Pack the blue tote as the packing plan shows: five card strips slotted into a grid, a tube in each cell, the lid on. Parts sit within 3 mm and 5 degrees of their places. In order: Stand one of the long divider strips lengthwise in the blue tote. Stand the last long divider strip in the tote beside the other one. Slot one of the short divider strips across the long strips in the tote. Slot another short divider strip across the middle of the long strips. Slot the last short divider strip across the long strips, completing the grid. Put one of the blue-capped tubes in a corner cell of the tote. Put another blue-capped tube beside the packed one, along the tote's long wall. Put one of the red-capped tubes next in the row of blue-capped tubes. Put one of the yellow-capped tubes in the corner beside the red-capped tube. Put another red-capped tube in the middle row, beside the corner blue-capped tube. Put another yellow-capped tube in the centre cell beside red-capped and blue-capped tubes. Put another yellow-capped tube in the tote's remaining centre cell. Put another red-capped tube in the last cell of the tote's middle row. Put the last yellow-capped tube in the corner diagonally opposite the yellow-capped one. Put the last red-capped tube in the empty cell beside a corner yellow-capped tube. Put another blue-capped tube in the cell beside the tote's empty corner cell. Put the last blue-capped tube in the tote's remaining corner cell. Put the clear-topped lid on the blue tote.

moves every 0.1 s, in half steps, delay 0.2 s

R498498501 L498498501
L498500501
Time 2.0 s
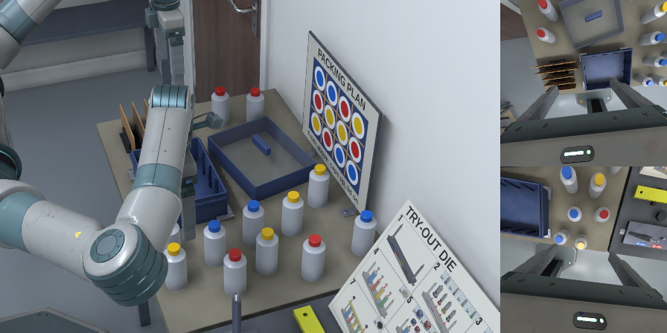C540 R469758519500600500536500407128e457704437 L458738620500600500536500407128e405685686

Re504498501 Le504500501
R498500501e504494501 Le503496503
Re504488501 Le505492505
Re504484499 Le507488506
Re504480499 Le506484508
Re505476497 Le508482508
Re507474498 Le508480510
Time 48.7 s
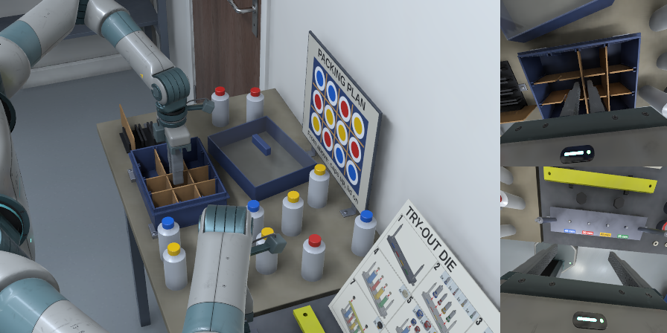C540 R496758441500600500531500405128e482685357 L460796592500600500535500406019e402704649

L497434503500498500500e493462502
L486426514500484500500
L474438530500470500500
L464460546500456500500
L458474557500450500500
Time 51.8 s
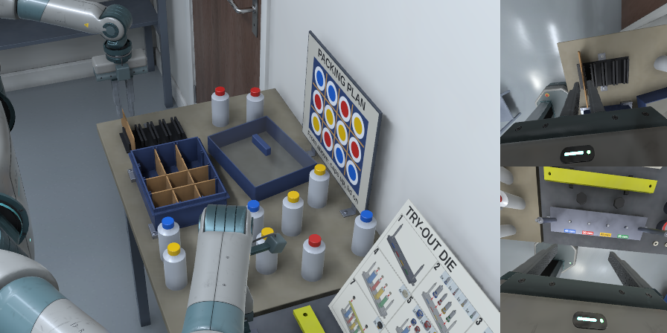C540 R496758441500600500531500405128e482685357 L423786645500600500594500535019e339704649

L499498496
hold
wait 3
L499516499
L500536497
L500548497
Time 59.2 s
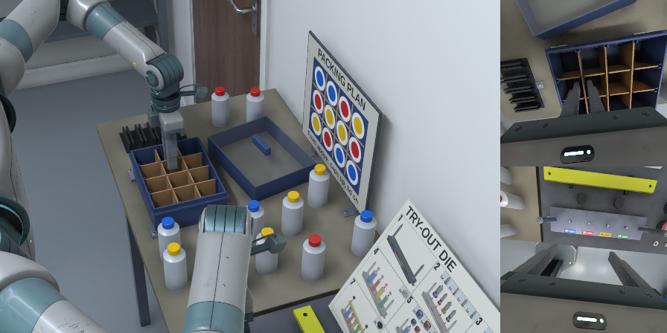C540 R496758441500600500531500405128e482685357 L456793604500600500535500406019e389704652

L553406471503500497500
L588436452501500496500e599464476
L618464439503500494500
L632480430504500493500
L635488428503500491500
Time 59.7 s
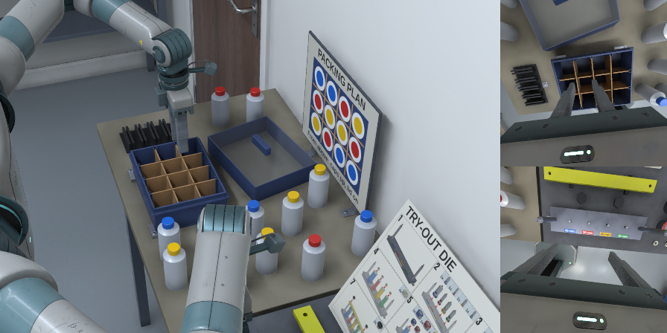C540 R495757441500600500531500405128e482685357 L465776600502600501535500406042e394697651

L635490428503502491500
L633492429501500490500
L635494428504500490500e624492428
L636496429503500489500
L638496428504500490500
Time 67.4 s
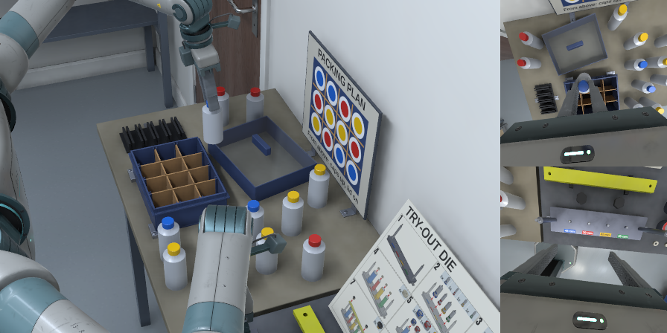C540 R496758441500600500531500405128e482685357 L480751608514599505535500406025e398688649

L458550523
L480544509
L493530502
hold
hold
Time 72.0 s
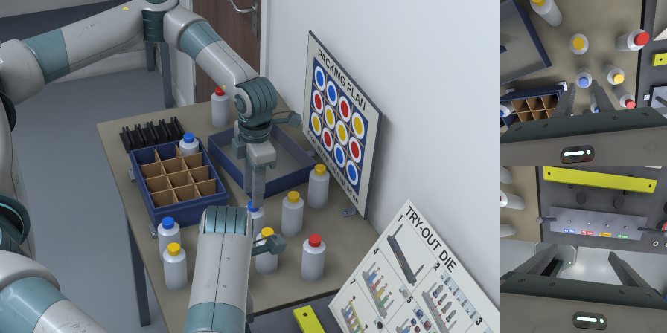C540 R496758440500600500531500405128e482685357 L507777554499600500535501406042e451697617

hold
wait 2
L497500503
L497500506
hold
hold
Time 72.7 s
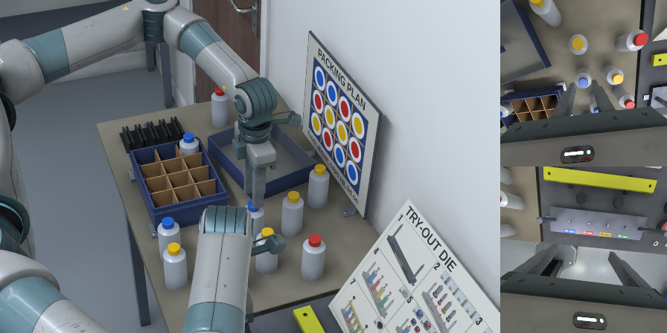C540 R496758440500600500531500405128e482685357 L507777554500600500535500406042e451697617

hold
hold
L497512500
L496524499
L496534499
L497534500
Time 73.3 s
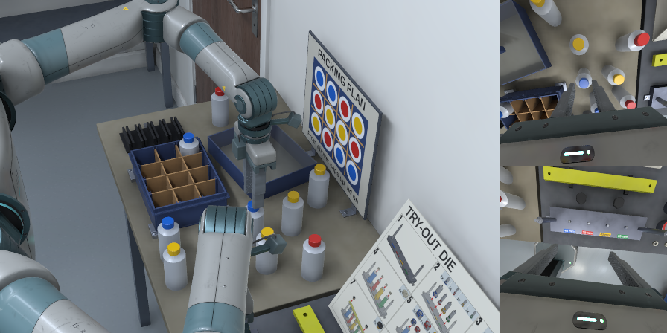C540 R496758440500600500531500405128e482685357 L507778554500600500535500406042e451698617

L497526500
L497516500
hold
hold
hold
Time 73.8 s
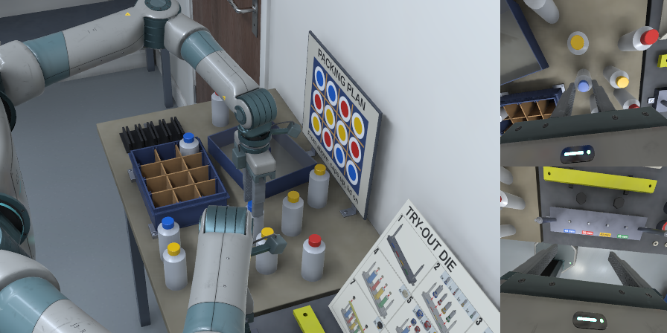C540 R496758440500600500531500405128e482685357 L507784554500600500535500406042e451701617

L499500501500500500479
hold
hold
hold
L496482501
L496456501
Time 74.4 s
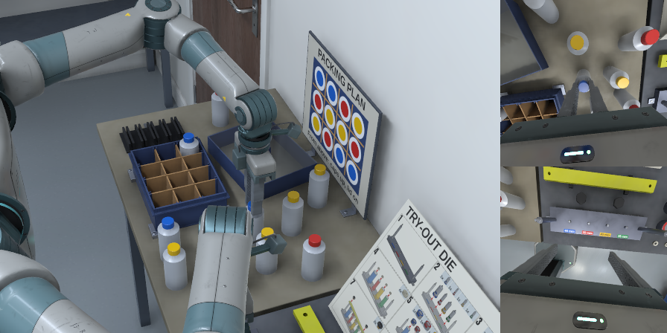C540 R496758440500600500531500405128e482685357 L507784554500600500535500406025e451701617

L496420501
L499390501
L496370501e494424497
L497356500
L483370520
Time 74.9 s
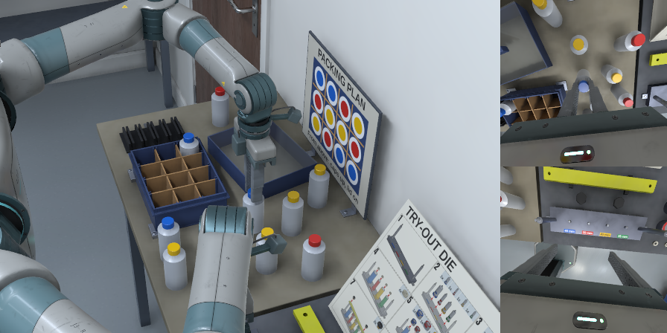C540 R496758440500600500531500405128e482685357 L507772554500600500535500406024e451696617

L457400553
L432436587
L418464610
L411482620
L410490621e385502583
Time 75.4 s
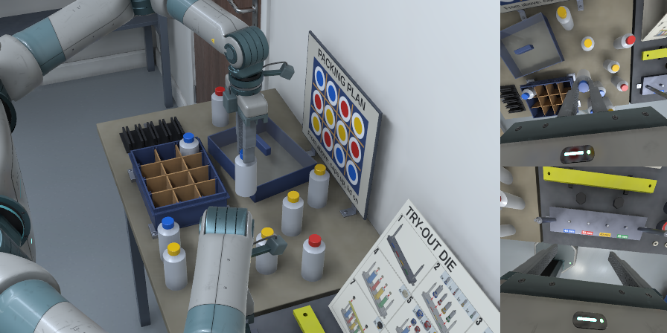C540 R496758440500600500531500405128e482685357 L501751562500600500535500406024e444683622

L408496620
L408500620
L410506616
L417510609
L429516593
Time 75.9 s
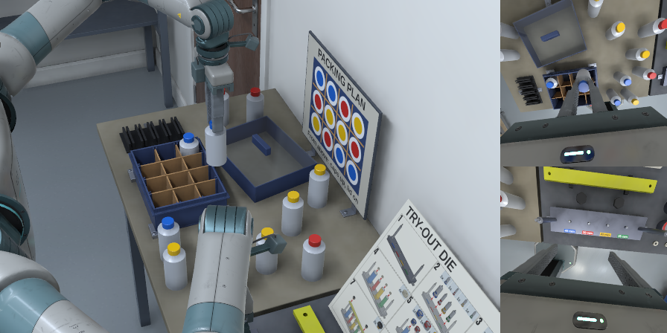C540 R496758440500600500531500405128e482685357 L483750586500600500535500406024e420684640

L444522571
L462520547
L479514524
hold
hold
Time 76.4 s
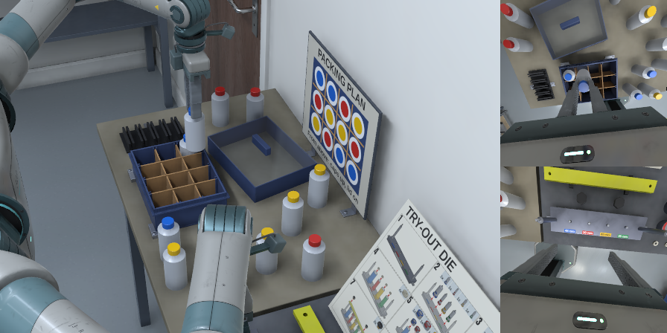C540 R495758441500600500531500405128e482685357 L472753602500600500535500406024e401689648

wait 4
L497498497
hold
hold
L499498499
hold
hold
L499512499
L500530497e507506498
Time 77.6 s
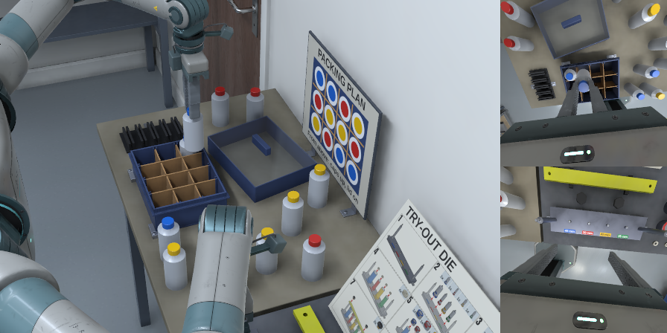C540 R496758441500600500531500405128e482685357 L471754603500600500535500406024e400690649

L500554497
L499572499
L499586499
L497594500
L497592500
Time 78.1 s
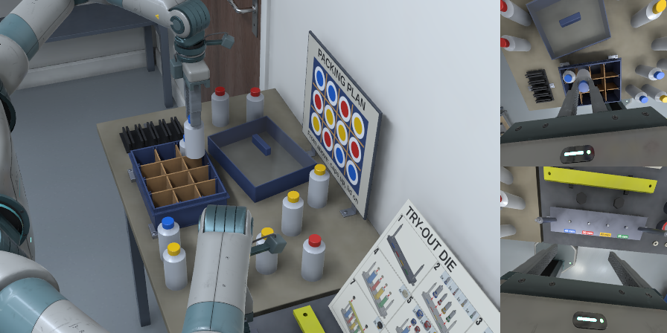C540 R496758440500600500531500405128e482685357 L471761603499600500535500406024e400692649

L497588500
L499572499e506528500
L499556499e507518498
L499532499
hold
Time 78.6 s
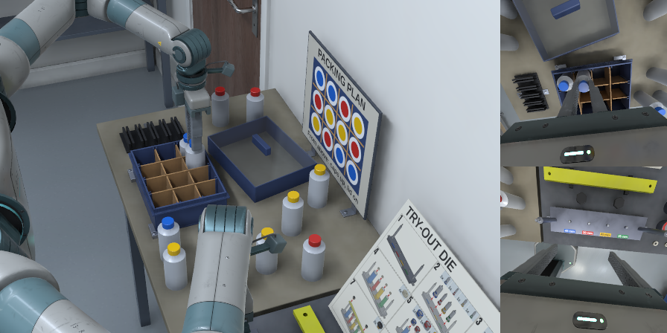C540 R496758441500600500531500405128e482685357 L471779603499600500535500406024e401700649

hold
hold
L497500500500500500517
hold
hold
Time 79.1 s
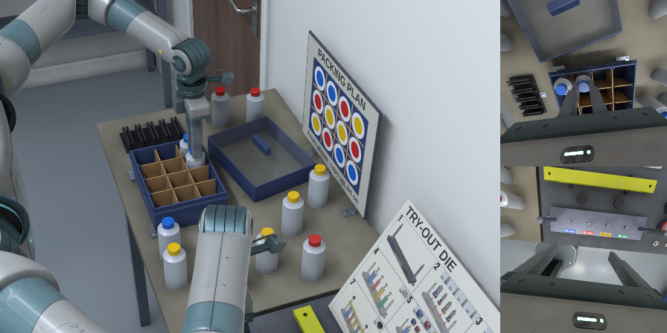C540 R496758440500600500531500405128e482685357 L471783603500600500535500406024e401701649

L499498499
L500492500
L503468506
L509444517500498500500
L526440551500492500500
L545452586500488500500
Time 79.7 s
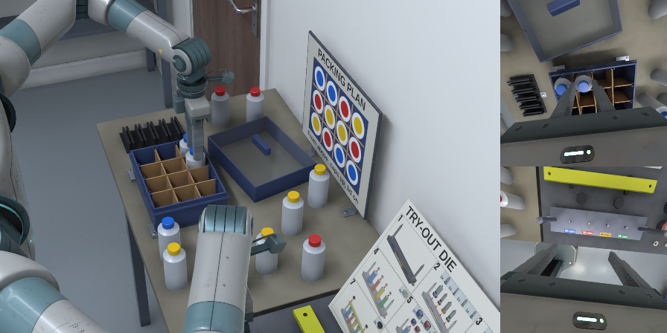C540 R496758441500600500531500405128e482685357 L471782603500600500535500406041e401701649

L559470614500484500500
L570482626501484499500
L571490631501484499500
L571494631501484499500e541496487
L571496631501482499500
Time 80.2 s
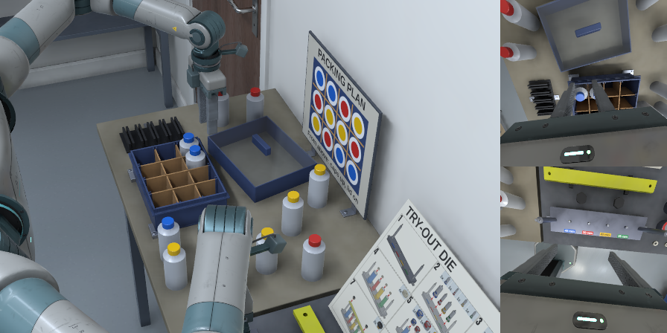C540 R496758441500600500531500405128e482685357 L480774619499600500542500409041e401698649

L571496631501482499500
L572500632503482497500
L571504631504484499500
L568508625504484499500
L561512612503486500500
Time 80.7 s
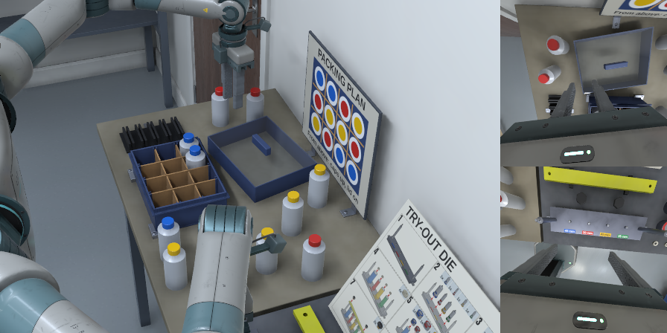C540 R496758441500600500531500405128e482685357 L495773645499600499552499415041e410698646

L548518591504488499500
L535518567504490499500
L520516539
hold
hold
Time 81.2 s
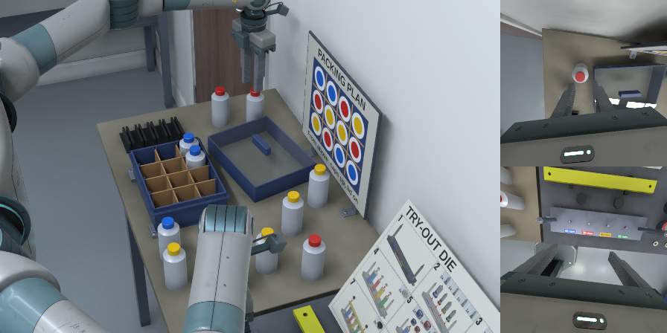C540 R496758441500600500531500405128e482685357 L507776666499600499560500420041e427702638

L499500501501500499500
hold
hold
L499512499
L499524499
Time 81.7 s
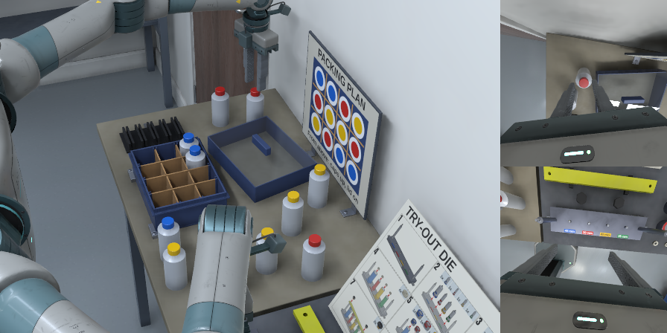C540 R496758441500600500531500405128e482685357 L508777669500600500561500421041e429703636

L499534499
L499534499
L499526499
hold
L497506497
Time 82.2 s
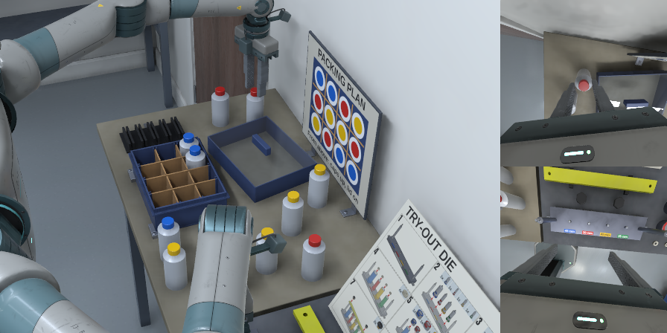C540 R496758441500600500531500405128e482685357 L508783669500600500561500421041e430705635

hold
hold
L496498499500500500479
hold
hold
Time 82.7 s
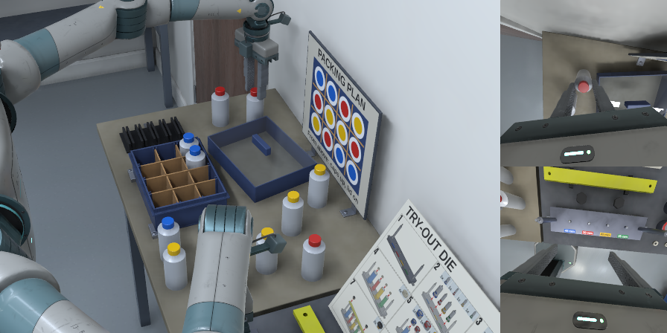C540 R496758441500600500531500405128e482685357 L508784669500600500561500421041e430706635

hold
L499494499
L499470499
L499440499
L497402497
L497376497
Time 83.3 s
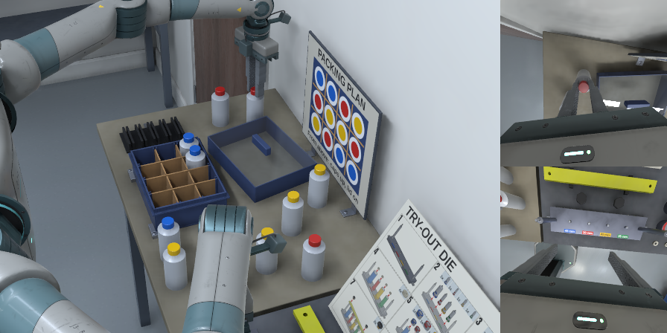C540 R496758441500600500531500405128e482685357 L508782669500600500561500421024e430706635

L496360496
L494358492
L483388463e482442507
L469422431e449452523
L453456399e431468536
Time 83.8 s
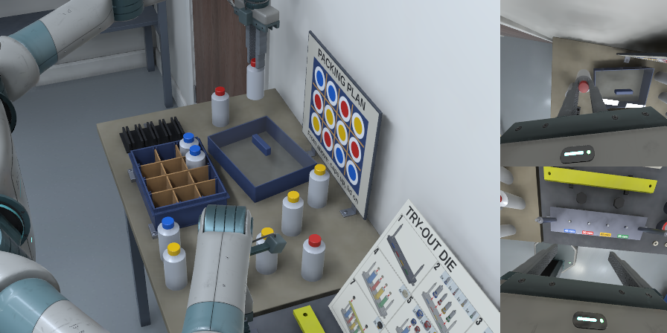C540 R496758441500600500531500405128e482685357 L508758668500600500561500421024e429695636

L445474379e428482536
L440484366
L439490359
L440494358
L439498357
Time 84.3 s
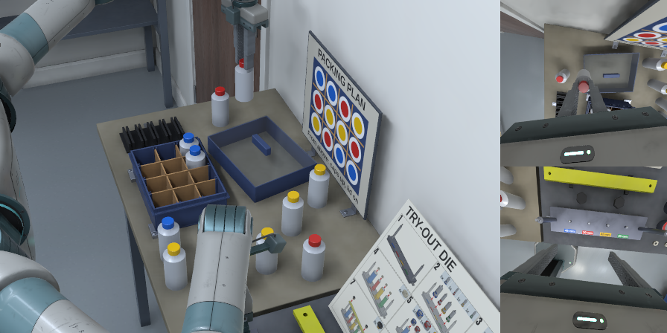C540 R495758441500600500531500405128e482685357 L500750648500600501561501421024e416688642

L439500357
L439500357
L439502357
L439506357e506492497
L442508362
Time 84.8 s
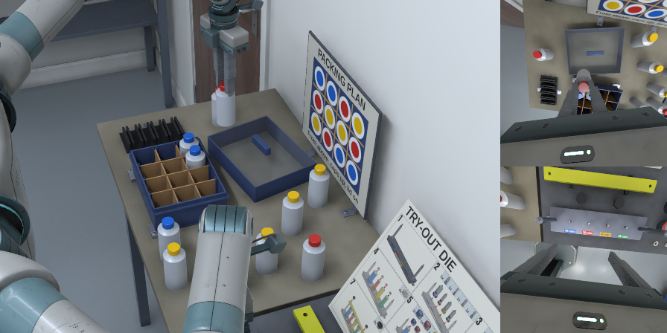C540 R496758441500600500531500405128e482685357 L488750620501600501561501421024e407687646

L446512372
L453516393
L462520416
L474518444
L485512469
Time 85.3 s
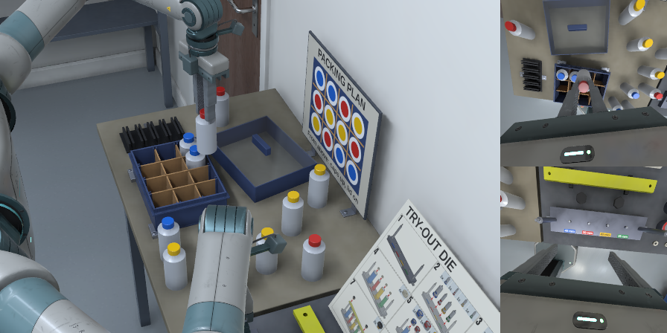C540 R496758440500600500531500405128e482685357 L478752595500600501561501421024e409686645

hold
hold
L497500497
hold
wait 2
L499514501
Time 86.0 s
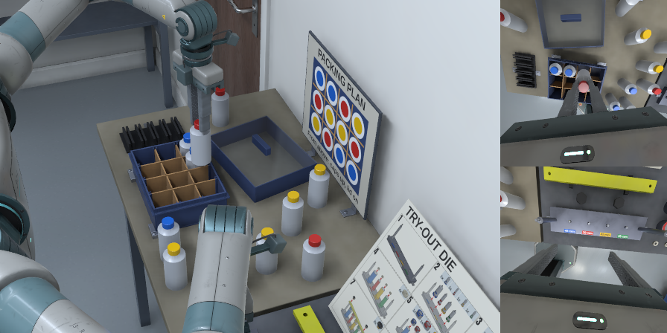C540 R496758440500600500531500405128e482685357 L476754590500600500561500421024e411687644

L497530503
L497554503
L499572501e503528503
L497586500
L497594500
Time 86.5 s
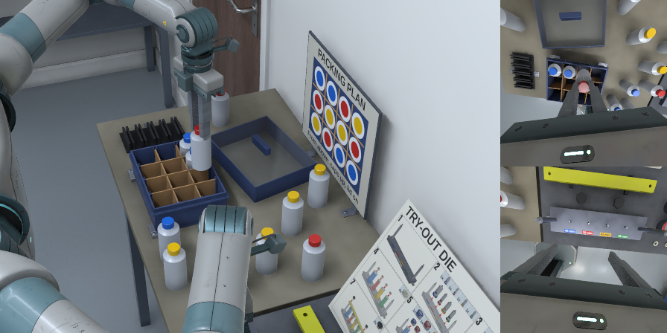C540 R496758440500600500531500405128e482685357 L476759590500600500561500421024e411689645

L497594500
L497588500
L497574500
L497556500
L499532499
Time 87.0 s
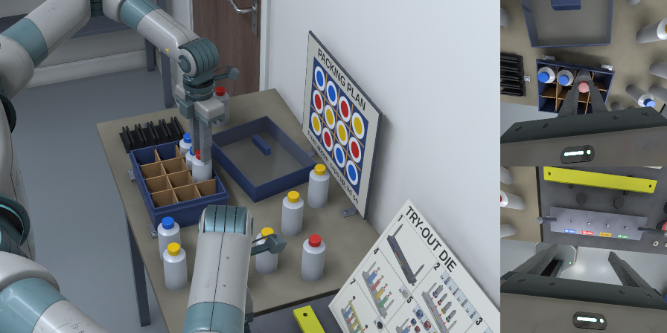C540 R496758440500600500531500405128e482685357 L476778590499600500561500421024e412697645

L499516499
hold
hold
hold
L497502500500500500518
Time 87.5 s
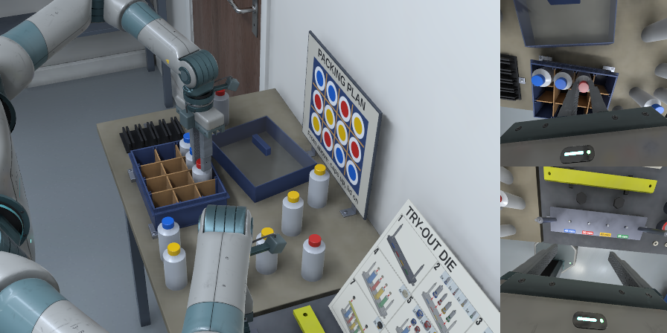C540 R496758440500600500531500405128e482685357 L476783590500600500561500421024e413701645

hold
hold
hold
L499492499
L503468500
L516446498500502500500
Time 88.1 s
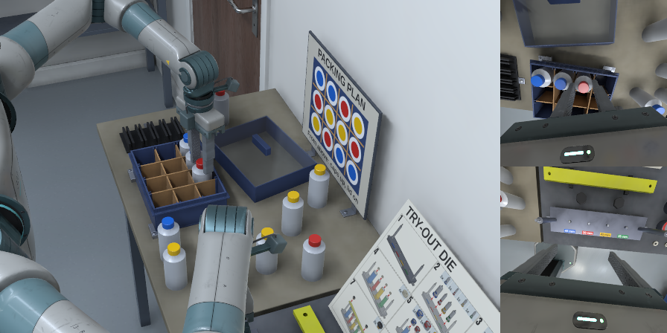C540 R496758441500600500531500405128e482685357 L476784590500600500561500421042e413701645

L551440497501508499500e537468483
L589452495501512496500e566474467
L619468493501516496500e586482455
L634480494501516496500e594488446
L639488493503516494500
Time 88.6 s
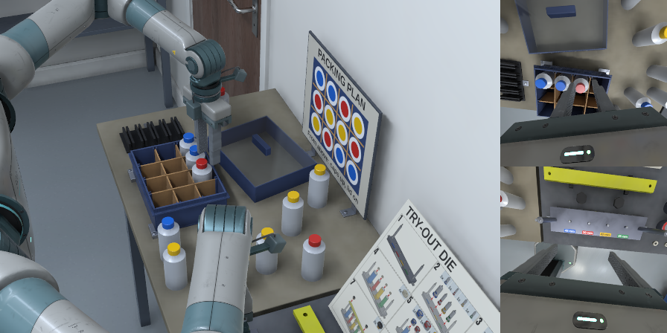C540 R495757441500600500531500405128e482685357 L483776590501600501559500419042e417697643

L641492493503516494500
L641496493503518494500
L641498493503518494500
L641502493504518493500
L640504491504516493500
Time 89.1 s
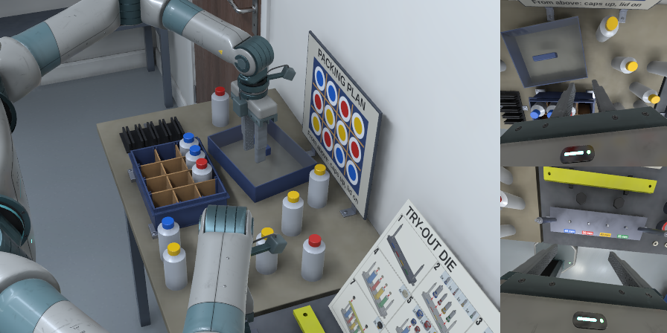C540 R496758440500600500531500405128e482685357 L510773589503600501549500413042e436696631

L630508493504516493500
L616512493503514494500
L593516496503512494500
L569518498503510494500
L540516499
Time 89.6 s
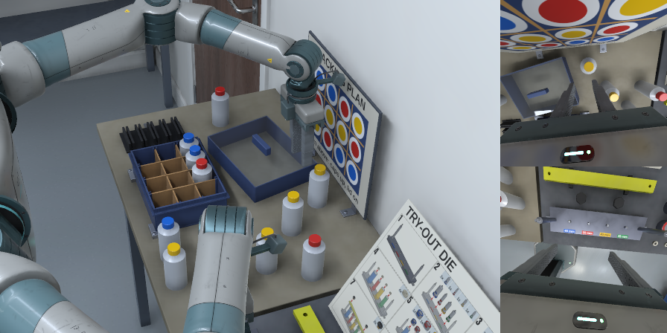C540 R496758440500600500531500405128e482685357 L537775587505600502539500408042e454699614

hold
L504502501
hold
hold
hold
